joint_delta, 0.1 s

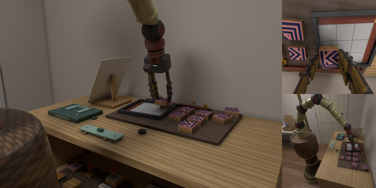R joints -7 29 30 80 8 22 -16, 741 103 81, 31 9 -95, -27 96 0, 49. Torso joints 281. Base. Camera 14 -480 319, 70 68 -24, 69 -72 -1

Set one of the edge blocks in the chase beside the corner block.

R499501502501500497501494 B500500500
